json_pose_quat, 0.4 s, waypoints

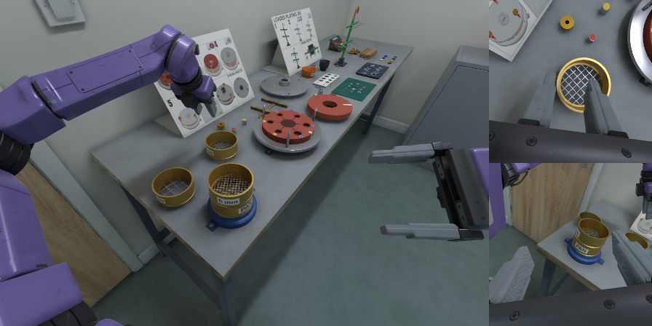R 378 -93 232, -16 95 -26, 87 26 41, 94. L 614 323 157, 49 3 -87, 7 -100 0, 36. Base. Head 20 43. Camera 128 28 468, 69 25 -68, 34 -94 0
{"right": {"position": [0.378, -0.093, 0.232], "rotation": [0.366, -0.368, -0.703, -0.487], "gripper": 0.094}, "left": {"position": [0.614, 0.323, 0.157], "rotation": [0.009, -0.967, -0.032, -0.253], "gripper": 0.036}, "base": [0.000, 0.000, 0.000], "head": [0.348, 0.752]}

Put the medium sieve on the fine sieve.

{"right": {"position": [0.377, -0.093, 0.232], "rotation": [0.366, -0.367, -0.703, -0.487]}, "left": {"position": [0.626, 0.338, 0.065], "rotation": [0.012, -0.966, -0.035, -0.257]}}
